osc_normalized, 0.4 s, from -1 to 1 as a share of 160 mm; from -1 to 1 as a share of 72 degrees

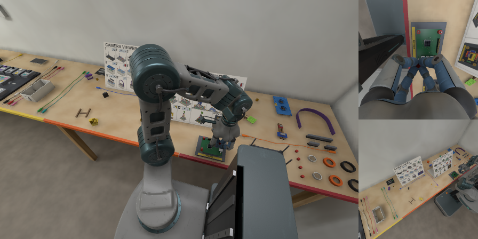R -119 -305 121, 1 0 -100, -70 -71 -1, 7, tips 0 -13 157, 13 0 157, 0 13 157, -13 0 157. Base. Head -74 50. Camera -40 89 720, 17 -61 -77, -96 -27 0

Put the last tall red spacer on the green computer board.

[0.000, 0.000, 0.000, 0.000, 0.000, 0.000, 1.00, 0.000, 0.000, 0.000, 0.000, 0.000, 0.000, 0.000, 0.000, 0.000, 0.000, 0.000, 0.000, -0.064, 0.000, 0.000, 0.000, 0.000]
